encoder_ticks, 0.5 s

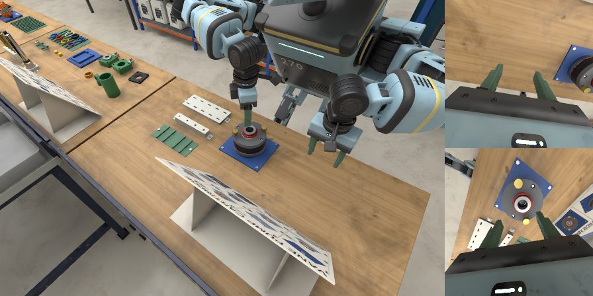R joints 148 15 -103 97 -65 82 121, 469 -19 977, 1 0 -100, 70 72 0, 70. L joints 137 53 -92 113 -78 96 -120, 469 249 963, 1 1 -100, -1 -100 -1, 64. Torso joints 343. Base. Camera 939 324 1522, -45 -44 -77, -64 77 -7
3732,2220,873,3150,1303,2979,3425,70,3602,2648,1004,3333,1158,3140,684,64,343,0,0,2048

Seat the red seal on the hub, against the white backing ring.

3754,2257,887,3158,1322,3010,3403,70,3602,2647,1004,3333,1158,3140,684,64,343,0,0,2048
